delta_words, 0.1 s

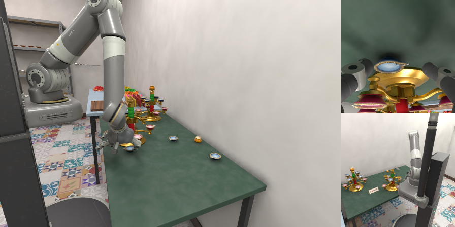R -211 407 746, -4 82 57, -99 -9 5, 71, tips 0 -48 176, 30 124 157, 0 46 178, -30 124 157. Base. Camera 455, 1 28 96, 100 -5 0

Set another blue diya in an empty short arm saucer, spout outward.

R right 2 down 2 away 5 tipaway 0 open 1t500500500m500500500r500500500 B500500500
